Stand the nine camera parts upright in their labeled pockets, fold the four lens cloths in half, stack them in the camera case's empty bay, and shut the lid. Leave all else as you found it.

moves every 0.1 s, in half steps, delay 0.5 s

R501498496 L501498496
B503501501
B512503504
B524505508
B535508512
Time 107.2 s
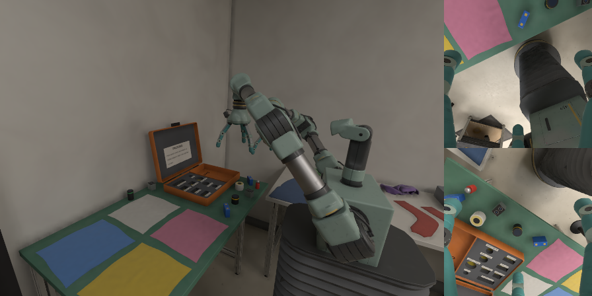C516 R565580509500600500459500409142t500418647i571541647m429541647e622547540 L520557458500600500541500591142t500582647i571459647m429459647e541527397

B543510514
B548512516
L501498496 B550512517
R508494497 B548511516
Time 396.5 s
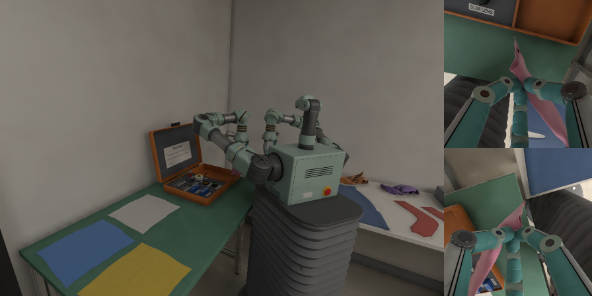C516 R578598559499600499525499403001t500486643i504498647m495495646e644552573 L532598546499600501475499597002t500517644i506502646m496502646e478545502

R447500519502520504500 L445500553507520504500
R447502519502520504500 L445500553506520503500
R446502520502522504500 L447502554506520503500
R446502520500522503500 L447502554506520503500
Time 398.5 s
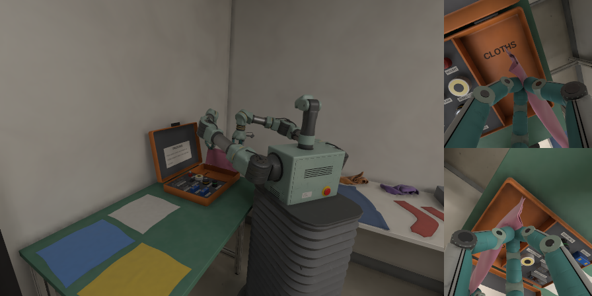C516 R529602578490599503463500407001t500487643i504498647m495495646e603556565 L485602596500598521536480591002t500517644i506502646m496502646e485553512

R507534507 L509534505504500498500
R509526503 L509528503
R506518503 L507518498
R506510500 L506512497
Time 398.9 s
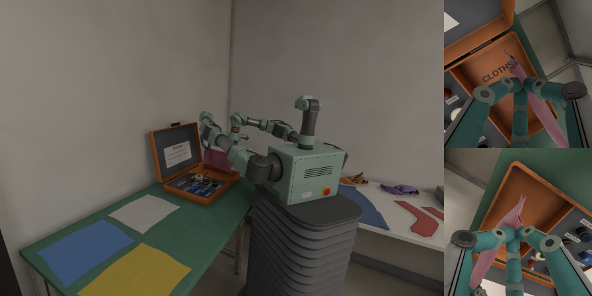C516 R521606582488599506454500411001t500487643i504498647m495495646e595560561 L479606604503596527545474586002t500517644i506502646m496502646e491559519

hold
R504500498
hold
hold
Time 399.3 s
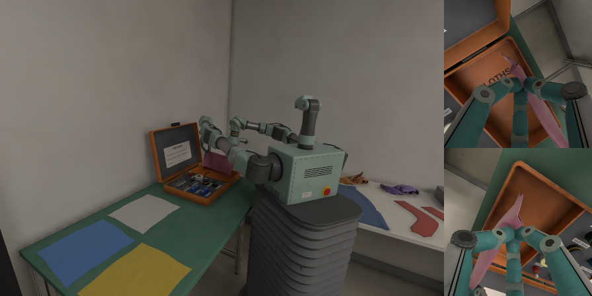C516 R520613585488599507452500412001t500487643i504498647m495495646e595564562 L479613608505595530546471584002t500517644i506502646m496502646e491563520

hold
hold
hold
R506496497 L507496493
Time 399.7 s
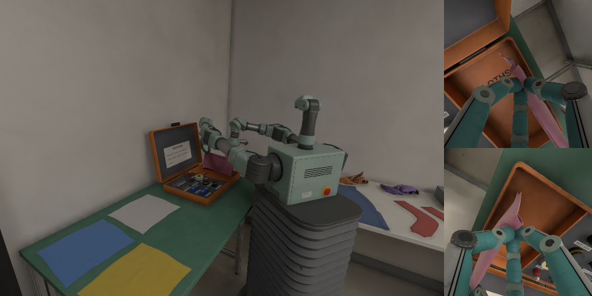C516 R520615585488599507452500412001t500487643i504498647m495495646e595565563 L479615608505595530546471584002t500517644i506502646m496502646e491564520

R507496498 L510496490
hold
hold
hold
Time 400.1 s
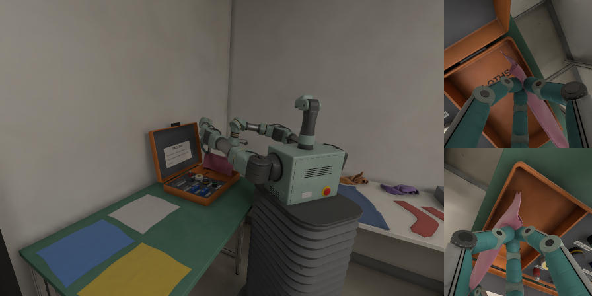C516 R520615585488599507452500412001t500487643i504498647m495495646e595565562 L479615608505595530546471584002t500517644i506502646m496502646e491564520

hold
hold
hold
hold
